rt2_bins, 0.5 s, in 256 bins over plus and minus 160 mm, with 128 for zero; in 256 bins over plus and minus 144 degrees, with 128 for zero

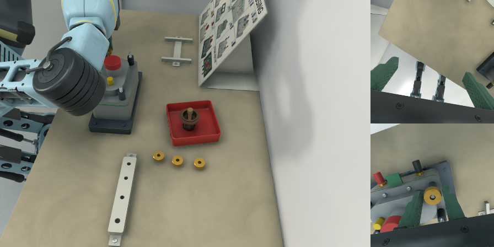R 400 -186 127, 1 -1 -100, 43 90 0, 34. L 471 82 233, 0 0 -100, 0 -100 0, 110. Base. Camera 337 -944 661, 26 61 -75, 94 -33 5

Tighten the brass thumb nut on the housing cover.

0 128 128 128 127 128 185 177 128 128 128 128 128 128 0 128 128 128
